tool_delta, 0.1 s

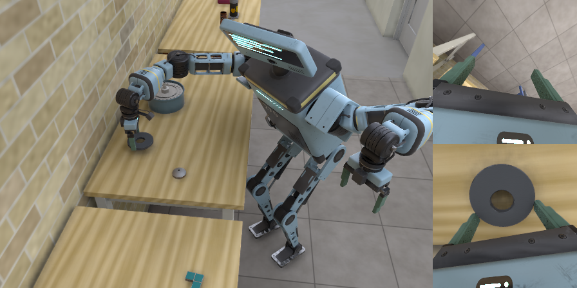R -352 1035 1259, 0 100 1, 4 1 -100, 107. L 412 825 744, 0 100 0, 54 0 -84, 110. Base. Camera 1081, 0 65 76, 100 0 0

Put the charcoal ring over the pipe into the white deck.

R511457470500500500496 L500499499 B500500500
